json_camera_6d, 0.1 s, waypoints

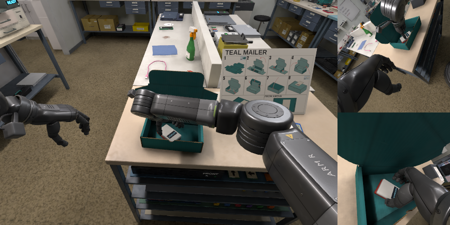R -3 62 670, 0 73 68, 73 -47 50, 64, tips 15 7 125, 21 86 126, 4 86 125, -12 86 122, -27 89 109. L -288 74 504, 0 73 68, -68 50 -54, 48, tips 15 -15 124, 21 -78 125, 4 -78 125, -12 -79 122, -27 -81 109. Base. Head 3 42. Camera 550, 0 -73 -68
{"right": {"position": [-0.003, 0.062, 0.670], "rotation": [-0.682, -0.499, 0.534, 0.731, -0.466, 0.499], "gripper": 0.064, "thumb": [0.015, 0.007, 0.125], "index": [0.021, 0.086, 0.126], "middle": [0.004, 0.086, 0.125], "ring": [-0.012, 0.086, 0.122], "little": [-0.027, 0.089, 0.109]}, "left": {"position": [-0.288, 0.074, 0.504], "rotation": [0.733, 0.466, -0.495, -0.680, 0.501, -0.536], "gripper": 0.048, "thumb": [0.015, -0.015, 0.124], "index": [0.021, -0.078, 0.125], "middle": [0.004, -0.078, 0.125], "ring": [-0.012, -0.079, 0.122], "little": [-0.027, -0.081, 0.109]}, "base": [0.000, 0.000, 0.000], "head": [0.052, 0.732]}

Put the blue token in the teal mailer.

{"right": {"position": [-0.003, 0.033, 0.643], "rotation": [-0.689, -0.495, 0.529, 0.725, -0.468, 0.505], "gripper": 0.065, "thumb": [0.015, 0.008, 0.125], "index": [0.021, 0.086, 0.126], "middle": [0.004, 0.086, 0.125], "ring": [-0.012, 0.086, 0.122], "little": [-0.028, 0.089, 0.109]}, "left": {"position": [-0.289, 0.074, 0.504], "rotation": [0.733, 0.466, -0.495, -0.680, 0.501, -0.535], "gripper": 0.047, "thumb": [0.015, -0.015, 0.124], "index": [0.021, -0.078, 0.125], "middle": [0.004, -0.079, 0.125], "ring": [-0.012, -0.079, 0.122], "little": [-0.027, -0.080, 0.109]}, "base": [0.000, -0.001, 0.000], "head": [0.037, 0.732]}
